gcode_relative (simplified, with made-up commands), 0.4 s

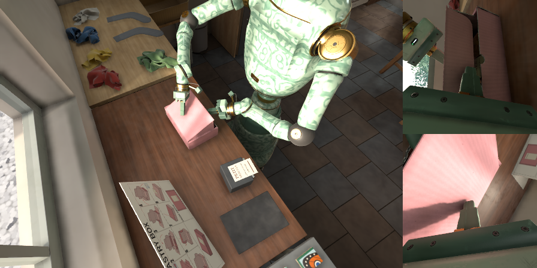R 535 -65 115, 35 42 -84, 52 65 55, 0. L 421 -19 98, 72 -60 -34, -28 21 -94, 0. Base. Camera 737 533 950, -23 -45 -86, -86 50 -4

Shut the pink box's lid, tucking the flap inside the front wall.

T1 G91 G1 X-0.7 Y0.2 Z-4.3 A0.0 B0.0 C0.0 S0.3
T2 G91 G1 X-3.6 Y-0.7 Z-4.4
